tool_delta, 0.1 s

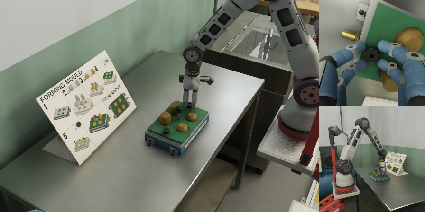R 135 894 1224, -1 100 0, -18 0 -98, 19, tips 18 -18 147, 18 18 147, -18 18 147, -18 -18 146. Base. Camera 981, 0 60 80, 100 0 0

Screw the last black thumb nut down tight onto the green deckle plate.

R500500504501500436500t500500500i500500500m500500500r500499500 B500500500
